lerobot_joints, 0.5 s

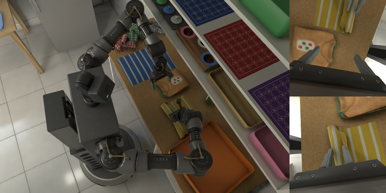R joints 93 25 -105 104 -48 11 68, 482 -39 901, -12 49 -86, 97 24 0, 29. L joints 114 32 -116 122 -53 7 104, 465 145 972, 6 -27 -96, -97 -23 0, 110. Torso joints 711. Base. Camera 129 -456 2175, 15 41 -90, 95 -30 2
{"right_j1.pos": 92.7, "right_j2.pos": 24.9, "right_j3.pos": -104.8, "right_j4.pos": 103.9, "right_j5.pos": -48.2, "right_j6.pos": 11.3, "right_j7.pos": 67.6, "right_grip.pos": 26, "left_j1.pos": 114.2, "left_j2.pos": 31.9, "left_j3.pos": -115.7, "left_j4.pos": 122.1, "left_j5.pos": -52.9, "left_j6.pos": 7.4, "left_j7.pos": 103.6, "left_grip.pos": 100, "t1.pos": 710.8, "forward.pos": 0.0, "left.pos": 0.0, "turn_left.pos": 0.0}

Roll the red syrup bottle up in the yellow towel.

{"right_j1.pos": 92.9, "right_j2.pos": 23.5, "right_j3.pos": -105.1, "right_j4.pos": 100.8, "right_j5.pos": -48.9, "right_j6.pos": 13.3, "right_j7.pos": 66.1, "right_grip.pos": 26, "left_j1.pos": 114.3, "left_j2.pos": 31.8, "left_j3.pos": -115.7, "left_j4.pos": 122.1, "left_j5.pos": -52.9, "left_j6.pos": 7.5, "left_j7.pos": 103.6, "left_grip.pos": 100, "t1.pos": 710.6, "forward.pos": 0.0, "left.pos": 0.0, "turn_left.pos": 0.0}
